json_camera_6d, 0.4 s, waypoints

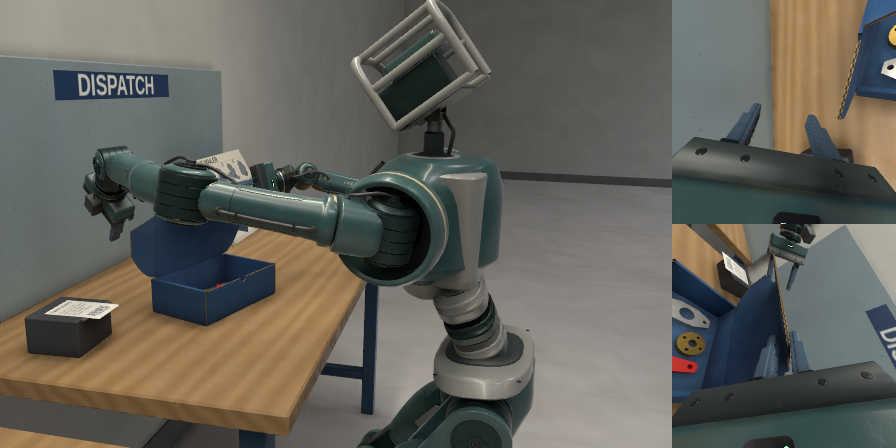R -261 -75 1469, -86 24 -46, -23 -97 -7, 17. L -495 -2 1279, -38 54 75, 64 74 -21, 63. Base. Camera 515, 2 -97 -23
{"right": {"position": [-0.261, -0.075, 1.469], "rotation": [0.461, -0.046, -0.886, -0.231, -0.970, -0.069], "gripper": 0.017}, "left": {"position": [-0.495, -0.002, 1.279], "rotation": [0.673, -0.401, 0.622, 0.636, 0.743, -0.209], "gripper": 0.063}, "base": [0.000, 0.000, 0.000]}

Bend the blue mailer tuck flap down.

{"right": {"position": [-0.249, -0.059, 1.464], "rotation": [0.459, -0.047, -0.887, -0.239, -0.968, -0.072], "gripper": 0.042}, "left": {"position": [-0.495, -0.002, 1.279], "rotation": [0.673, -0.401, 0.622, 0.636, 0.743, -0.209], "gripper": 0.063}, "base": [0.000, 0.000, 0.000]}
